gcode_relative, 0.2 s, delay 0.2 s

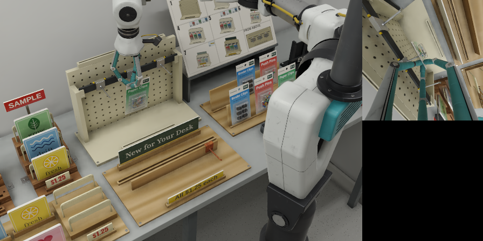R 635 -99 208, 13 -8 -99, -27 96 -11, 0, tips 0 -4 199, 7 4 200, -5 3 199. Base. Camera -210 652 1048, 48 -57 -66, -76 -65 0

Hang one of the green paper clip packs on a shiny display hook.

G91 G1 X7.0 Y-2.0 Z-1.8 A-0.5 B-1.2 C0.0 S0.0
